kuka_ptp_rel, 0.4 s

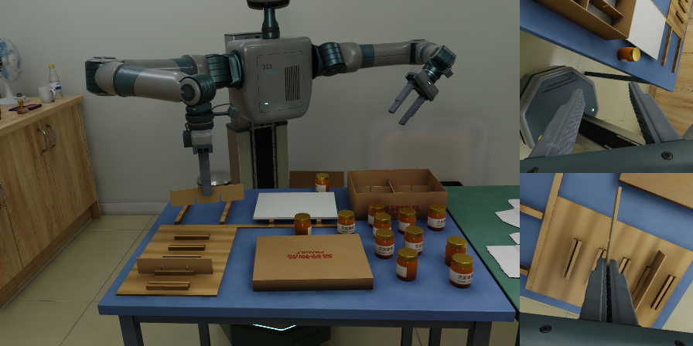R joints 107 66 -108 104 -84 86 -37, 558 -447 173, 0 -1 -100, 96 -29 0, 2. L joints 121 92 -119 126 -50 68 27, 385 323 224, -1 -72 -70, 0 -70 72, 58. Torso joints 675. Base. Camera 1588 -748 603, -86 38 -35, 42 91 -5

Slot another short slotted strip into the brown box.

R: PTP_REL {A1 -1.57, A2 -7.48, A3 1.62, A4 7.57, A5 0.00, A6 -1.78, A7 1.57}
R: GRIP(0.0)
